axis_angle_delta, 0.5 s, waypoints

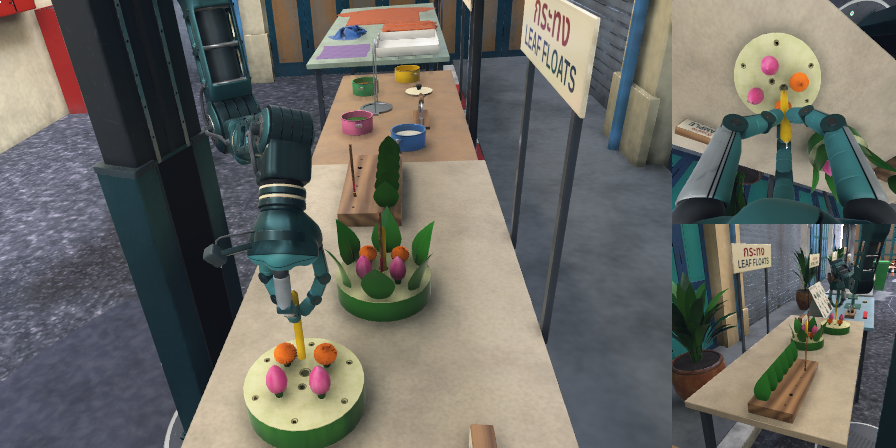R 363 -281 168, -1 0 -100, -31 95 0, 5, tips 0 -9 151, 10 6 151, -10 6 152. Base. Camera 690 -760 629, -40 77 -50, 90 42 -8

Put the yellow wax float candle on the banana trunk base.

position: 0.2 -0.2 -2.7; rotation: 0.88 -0.48 0.00 1.4; gripper: 1.6; thumb: 0.0 1.9 -1.1; index: -2.8 -1.4 -2.1; middle: 2.8 -1.4 -2.1
